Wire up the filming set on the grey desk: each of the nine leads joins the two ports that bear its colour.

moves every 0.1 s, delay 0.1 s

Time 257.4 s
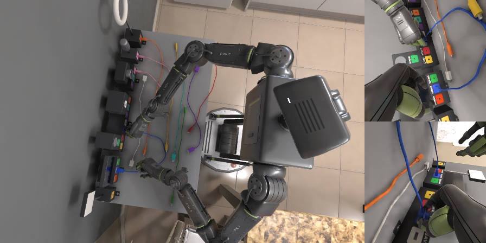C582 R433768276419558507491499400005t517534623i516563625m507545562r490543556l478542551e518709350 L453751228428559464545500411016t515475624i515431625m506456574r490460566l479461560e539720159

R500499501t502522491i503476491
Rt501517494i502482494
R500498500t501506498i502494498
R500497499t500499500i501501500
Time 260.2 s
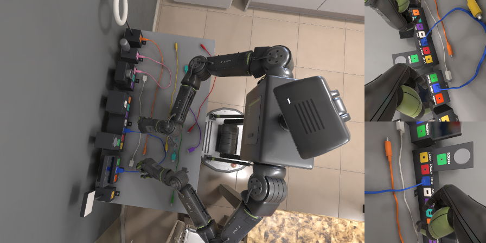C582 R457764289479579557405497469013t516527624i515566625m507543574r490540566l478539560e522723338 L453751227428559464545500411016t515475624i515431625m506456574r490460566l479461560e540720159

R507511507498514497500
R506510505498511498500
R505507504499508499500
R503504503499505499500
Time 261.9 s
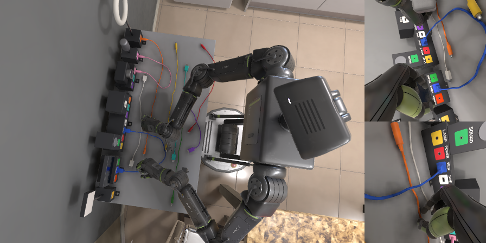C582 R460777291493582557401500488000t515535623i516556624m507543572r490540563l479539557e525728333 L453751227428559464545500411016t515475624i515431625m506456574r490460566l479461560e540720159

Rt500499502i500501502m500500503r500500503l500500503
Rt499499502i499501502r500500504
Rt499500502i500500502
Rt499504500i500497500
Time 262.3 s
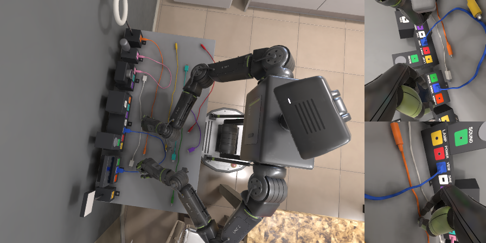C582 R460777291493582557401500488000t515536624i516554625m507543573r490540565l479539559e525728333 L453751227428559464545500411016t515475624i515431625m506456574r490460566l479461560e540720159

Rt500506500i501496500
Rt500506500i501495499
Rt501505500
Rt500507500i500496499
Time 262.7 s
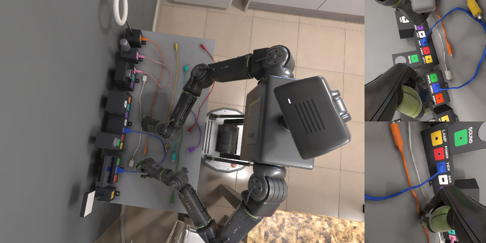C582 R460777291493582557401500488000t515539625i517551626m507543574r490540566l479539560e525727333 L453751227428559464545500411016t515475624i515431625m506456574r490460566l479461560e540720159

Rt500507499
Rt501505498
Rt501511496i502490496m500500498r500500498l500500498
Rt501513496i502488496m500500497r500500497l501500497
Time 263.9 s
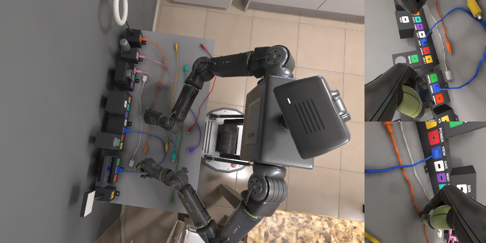C582 R465774303497583556400500495000t513541625i517551625m507544566r490541559l479540553e529729346 L453751228428559464545500411016t515475624i515431625m506456574r490460566l479461560e540720159

R520498528498506500500m500500503r500500503l500499503e511502526
R523500527499505499500t502504498m500499505r500500504l500499504
R524501525499505499500m500499505r500499504l500499504
R524501524499505500500m500500504r500499503
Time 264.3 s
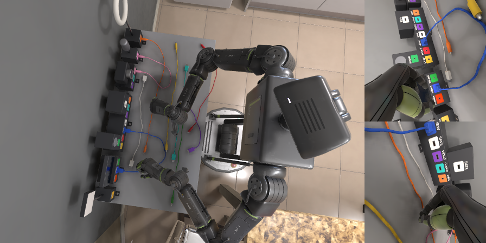C582 R474774315502584554400501503000t513540625i517551625m507543570r490541562l478540556e535731357 L453751227428559464545500411016t515475624i515431625m506456574r490460566l479461560e540720159

R522501522499504500500t502506498i500497499
R517500518500503500500i501498499
R512500512500502500500m500500499
Rt501503499i500501500m500500499
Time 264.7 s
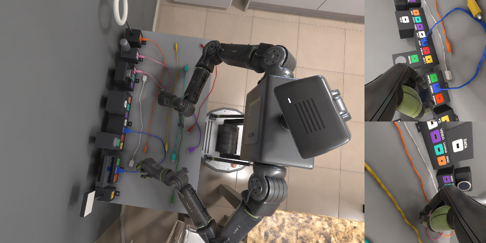C582 R483775323505585553400500508000t513540625i517550625m507544573r490540564l478539558e540732364 L453751228428559464545500411016t515475624i515431625m506456574r490460566l479461560e540720159

R502500502m500500501l501500501
Rt502503499r500500501
hold
Rt501503499
Rt501504499m500500501r500500501
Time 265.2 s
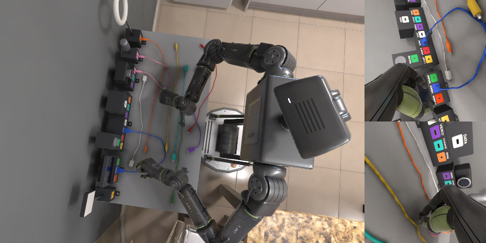C582 R483775324505585553400501509000t513538625i517549625m507543574r491540566l479539559e541732364 L453751227428559464545500411016t515475624i515431625m506456574r490460566l479461560e540720159

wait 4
Ri500502501
hold
hold
Rt502507498i501497499m500500498r499501499l500500499
R501498500r500500498
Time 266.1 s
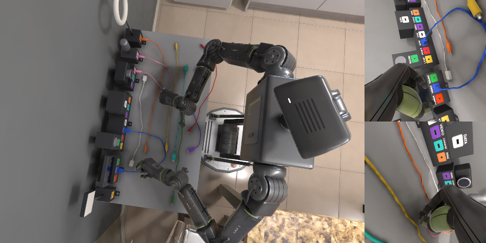C582 R483775324505585553400501509000t514540625i517551626m507544574r490540566l479539559e541732364 L453751227428559464545500411016t515475624i515431625m506456574r490460566l479461560e540720159

R499496498t501502499i500501500r500500499
R496494494500499500500t501494500i499509501m500500501r500500501l500500501
R492490487501498500500t501490500i498517502
R488487480501497500500i498517502m500500502e483494484
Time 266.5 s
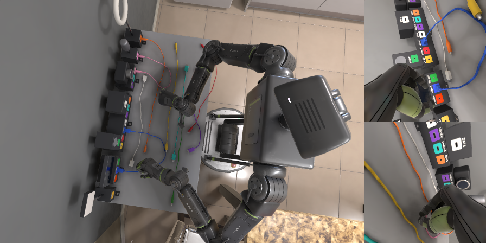C582 R481773321505584554400501507000t514535625i517555627m507543573r490540566l479540559e538731361 L453751228428559464545500411016t515475624i515431625m506456574r490460566l479461560e540720159

R483486473501495500500i498511500
R480489468501494500500i499505499
R478493465501494501500t500500499i500500497
R477496464501493501500t500501500
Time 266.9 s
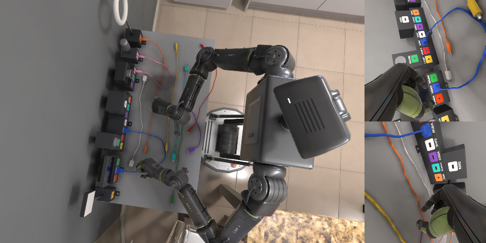C582 R472769307500583555400501499009t515530624i516564626m507544575r490540566l479540559e530729350 L453751227428559464545500411016t515475624i515431625m506456574r490460566l479461560e540720159

R477499464502493501500
R479500465501494500500i499500500
R482502471501495500500e489492471
R486504478500496501500e492493478
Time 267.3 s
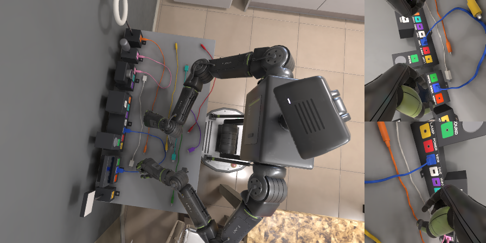C582 R462769292496582557400501491008t515531625i515564625m507544575r490540566l479540559e524726335 L453751227428559464545500411016t515475624i515431625m506456574r490460566l479461560e540720159

R493507488500497501500
R499507497
R501504501
hold
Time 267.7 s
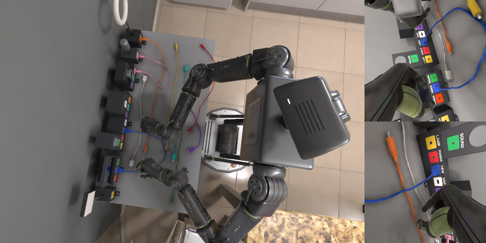C582 R460772289494582558401501488008t515531625i515564625m507544575r490540566l479540559e524726332 L453751227428559464545500411016t515475624i515431625m506456574r490460566l479461560e540720159

hold
hold
R500504500
R500509500
R500511500
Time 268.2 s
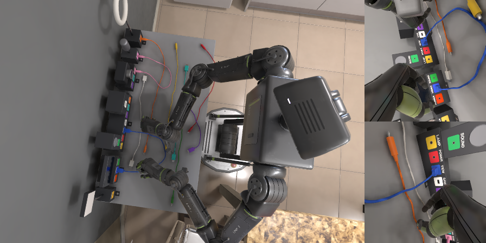C582 R460774289494582557401501488008t515531625i515564625m507544575r490540566l479540559e524727331 L453751227428559464545500411016t515475624i515431625m506456574r490460566l479461560e540720159

R500510501
R501506501
hold
hold
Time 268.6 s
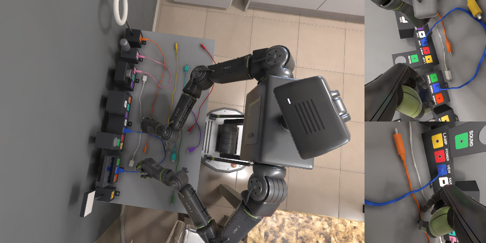C582 R459777289493582557401500488007t514531625i515563625m507544575r490540566l479540559e525727331 L453751227428559464545500411016t515475624i515431625m506456574r490460566l479461560e540720159

Rt501505500i501495500
hold
Rt501506500i501494500
Rt500505500i501493500
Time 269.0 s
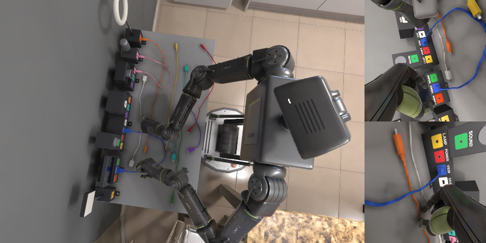C582 R459777289493582557401500488002t515536625i515561626m507544575r490540566l479540559e525727331 L453751227428559464545500411016t515475624i515431625m506456574r490460566l479461560e540720159

Rt500505500i501492500
Rt500505500i501491499
Rt500506500i502489498
Rt500506500i502490498
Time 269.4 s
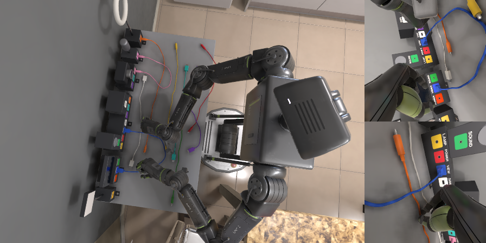C582 R459777289493582557401500488000t515541625i516555627m507544575r490540566l479540559e525727331 L453751227428559464545500411016t515475624i515431625m506456574r490460566l479461560e540720159

hold
Rt501504498i501494498
Rt501510497i502488496m500500498r500500498l500500499
R503501506t501512496i502486495m500500497r500500497l500500497
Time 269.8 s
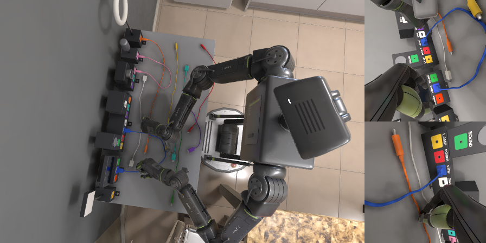C582 R459777289493582557401500488000t515543625i516553626m507544574r490540565l479540559e525727331 L453751227428559464545500411016t515475624i515431625m506456574r490460566l479461560e540720159

R505501511m500500497r500500497
R507501516m500500497r500500497l501501498
R507501519m500500497r500500497l501501498
R506501519m500500497r500500497l501501498
